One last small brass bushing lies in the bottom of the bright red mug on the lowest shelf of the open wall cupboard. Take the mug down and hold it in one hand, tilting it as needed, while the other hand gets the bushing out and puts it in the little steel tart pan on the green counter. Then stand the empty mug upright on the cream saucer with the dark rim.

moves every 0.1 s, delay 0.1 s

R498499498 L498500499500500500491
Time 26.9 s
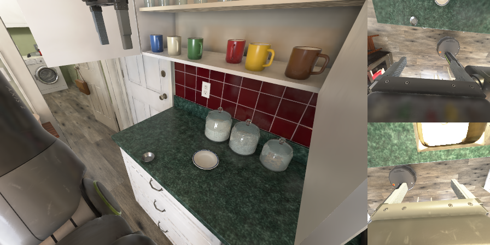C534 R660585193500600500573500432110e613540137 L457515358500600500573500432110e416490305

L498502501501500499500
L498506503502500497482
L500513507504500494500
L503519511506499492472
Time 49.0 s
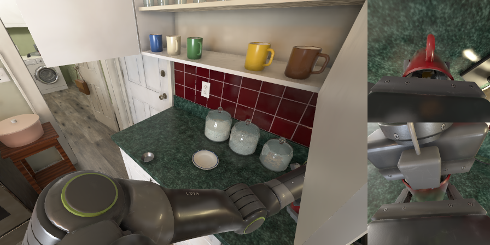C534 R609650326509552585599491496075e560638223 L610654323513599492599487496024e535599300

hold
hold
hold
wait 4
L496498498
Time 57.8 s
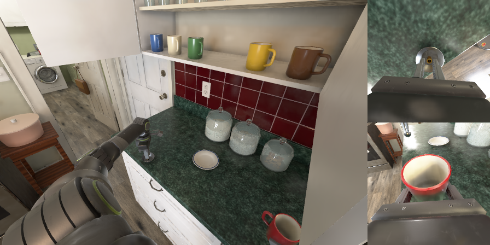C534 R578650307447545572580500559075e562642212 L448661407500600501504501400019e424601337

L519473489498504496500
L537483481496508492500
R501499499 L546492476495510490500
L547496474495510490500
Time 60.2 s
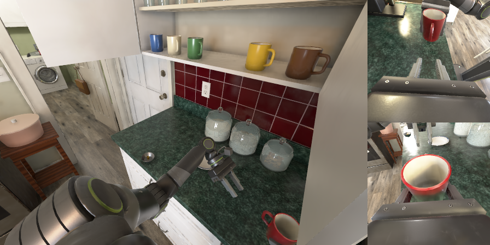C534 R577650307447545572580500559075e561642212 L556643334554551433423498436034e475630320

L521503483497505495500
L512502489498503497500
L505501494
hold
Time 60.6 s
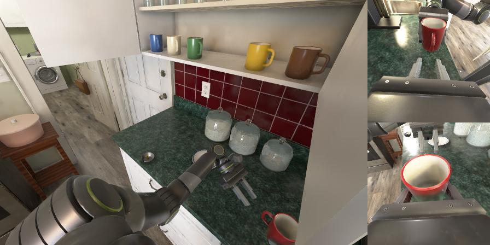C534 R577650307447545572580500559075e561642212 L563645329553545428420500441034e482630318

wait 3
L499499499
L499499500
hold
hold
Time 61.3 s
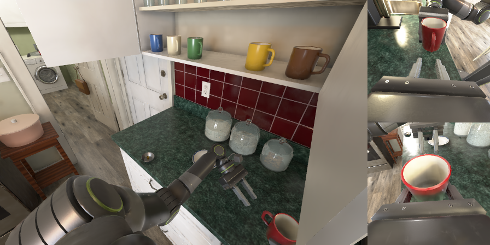C534 R577650307447545572580500559075e561642212 L563645329553546428420500440034e482630318

hold
L501501494
L503503489
L508505482
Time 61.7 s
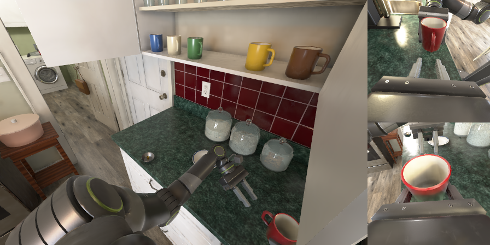C534 R577650307447545572580500559075e561642212 L563646328553546428420500440034e482630317

L512507477
L513508477
L513507479
L511504483
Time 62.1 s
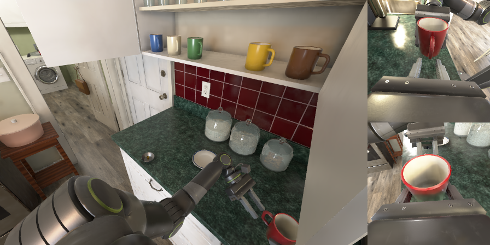C534 R577650307447545572580500559075e561642213 L569649318553545428420500440034e487633308

L508501487
L505500491
L502500494
hold
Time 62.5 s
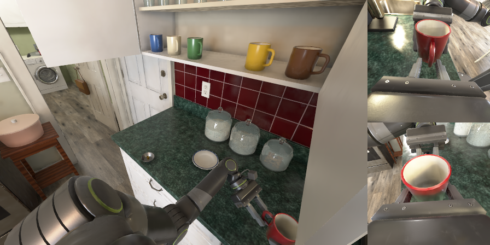C534 R577650307447545572580500559075e561642212 L572650314553546428420500440034e489634305

L500499498
L500499499500500500466
hold
hold
hold
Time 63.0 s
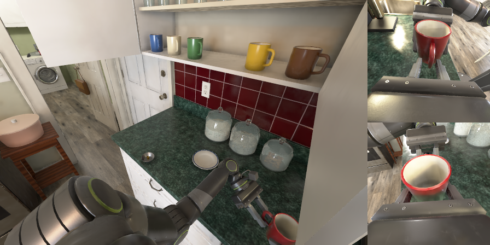C534 R577650307447545572580500559075e561642212 L573650314553546428420500440034e489634305

hold
hold
hold
hold
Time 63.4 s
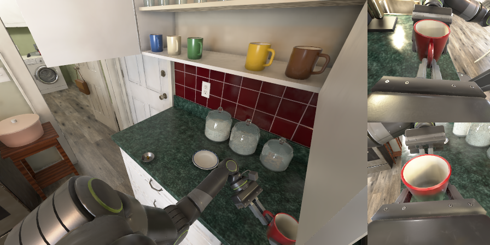C534 R578650307448545572581500559075e561642212 L572650314553546428420500441010e489634305

hold
hold
R498499498500499500527
hold
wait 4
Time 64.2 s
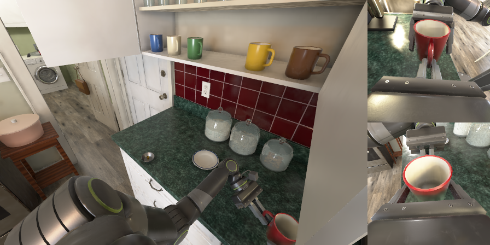C534 R577650307447545572581500559102e561642212 L572650314553546429420500440010e489634305

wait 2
R501499497
R503498494
R507496488
R513494481
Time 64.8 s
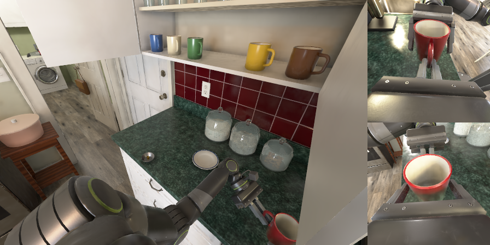C534 R578649306447545572580500559102e562642211 L573650314553546429420500440010e489634305

R518492476500500500506 L497499501500499499500
R521488475 L495499506500497499500
R522483477500500500508 L490499515499494499500
R523479481 L484499525499490500500
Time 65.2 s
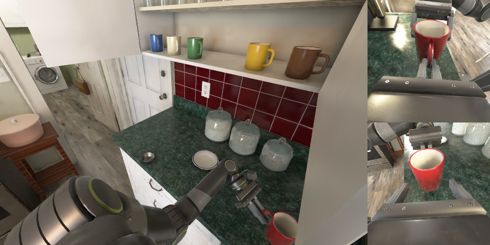C534 R587645295447545572581500559109e573641201 L571650317555546431422500438010e485635307

R519480486 L479499533500487500500
R513485491 L476499539500484499500
R506491495 L474500543499482499500
R501496498 L472500544499482499500
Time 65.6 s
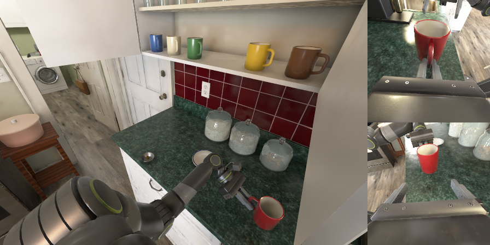C534 R595638290447546572581500559110e582638196 L562651332569546444437500422010e470635313

R499498500 L473499544500483499500
L473500544500483499500
L473500543500482500500
L473500543500482500500
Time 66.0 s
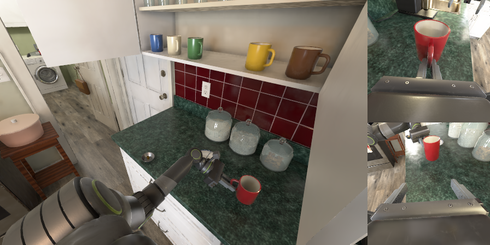C534 R596637290447545572580500559110e583638196 L552651350581545462458500409010e458633317

L473499543500482499500
L473499544500482499500
L472500544500482500500
L472500543500483499500
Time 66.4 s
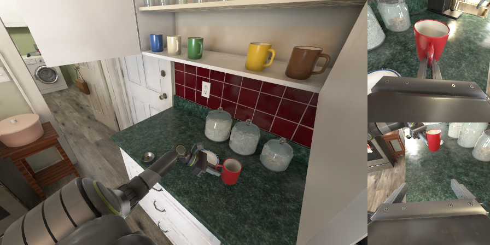C534 R596637290447545572580500559110e583638196 L540651370588545486485500401010e445628321

L472500543500483499500
L472499543500482500500
L474500539501483500500
L478503532501486499500
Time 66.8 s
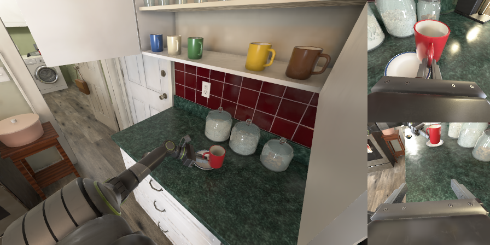C534 R596637290447546572580500559110e583638196 L527652391588546511512499401010e437623324

L485507523500490499500
L491510514500494500500
L496511506
L499511500
